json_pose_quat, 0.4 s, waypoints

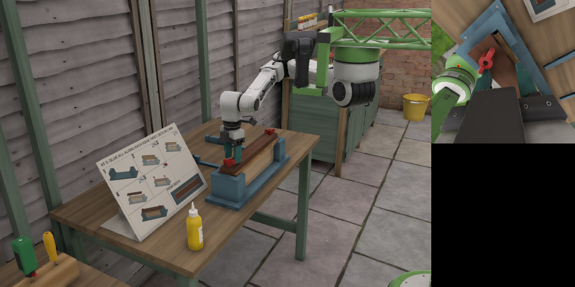R 724 136 161, 0 0 -100, 90 -43 0, 49. Base. Camera 53 1305 800, 49 -77 -39, -85 -52 -4
{"arm": {"position": [0.724, 0.136, 0.161], "rotation": [0.000, -0.847, -0.532, -0.002], "gripper": 0.049}, "base": [0.000, 0.000, 0.000]}

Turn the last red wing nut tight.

{"arm": {"position": [0.727, 0.188, 0.161], "rotation": [-0.001, -0.775, -0.632, 0.004], "gripper": 0.050}}
